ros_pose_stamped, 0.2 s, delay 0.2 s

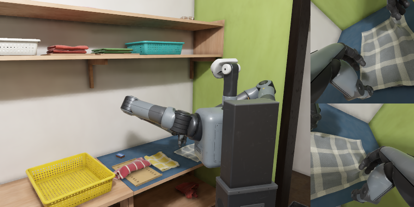R 465 -103 87, 4 -1 -100, 97 -23 4, 50, tips 17 14 123, 27 80 125, 6 80 125, -16 80 121. L 522 80 80, 2 -2 -100, -81 59 -3, 50, tips 17 -14 124, 27 -80 124, 6 -80 125, -16 -80 121. Base. Camera -868 504 663, 96 -17 -20, -18 -98 -2
right_pose: {position: {x: 0.4646, y: -0.1026, z: 0.0869}, orientation: {x: 0.784, y: 0.620, z: 0.014, w: 0.015}}
right_gripper: {position: 0.0501}
right_thumb: {thumb_x: 0.0167, thumb_y: 0.0135, thumb_z: 0.1234}
right_index: {index_x: 0.0266, index_y: 0.0801, index_z: 0.1249}
right_middle: {middle_x: 0.0056, middle_y: 0.0801, middle_z: 0.1247}
right_ring: {ring_x: -0.0155, ring_y: 0.0799, ring_z: 0.1207}
left_pose: {position: {x: 0.5215, y: 0.0800, z: 0.0804}, orientation: {x: -0.454, y: 0.891, z: -0.013, w: 0.005}}
left_gripper: {position: 0.0497}
left_thumb: {thumb_x: 0.0167, thumb_y: -0.0136, thumb_z: 0.1236}
left_index: {index_x: 0.0266, index_y: -0.0798, index_z: 0.1242}
left_middle: {middle_x: 0.0056, middle_y: -0.0798, middle_z: 0.1246}
left_ring: {ring_x: -0.0156, ring_y: -0.0800, ring_z: 0.1210}
base: {forward: 0.0000, left: 0.0000, turn_left: 0.000}

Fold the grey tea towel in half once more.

right_pose: {position: {x: 0.4494, y: -0.0627, z: 0.0821}, orientation: {x: 0.832, y: 0.555, z: 0.008, w: 0.006}}
right_thumb: {thumb_x: 0.0168, thumb_y: 0.0132, thumb_z: 0.1234}
right_index: {index_x: 0.0261, index_y: 0.0804, index_z: 0.1249}
right_middle: {middle_x: 0.0056, middle_y: 0.0802, middle_z: 0.1246}
right_ring: {ring_x: -0.0151, ring_y: 0.0802, ring_z: 0.1208}
left_pose: {position: {x: 0.5345, y: 0.0888, z: 0.0729}, orientation: {x: -0.345, y: 0.939, z: -0.004, w: -0.001}}
left_gripper: {position: 0.0498}
left_thumb: {thumb_x: 0.0168, thumb_y: -0.0133, thumb_z: 0.1236}
left_index: {index_x: 0.0261, index_y: -0.0800, index_z: 0.1242}
left_middle: {middle_x: 0.0056, middle_y: -0.0799, middle_z: 0.1245}
left_ring: {ring_x: -0.0151, ring_y: -0.0803, ring_z: 0.1210}
base: {forward: 0.0001, left: 0.0000, turn_left: 0.000}
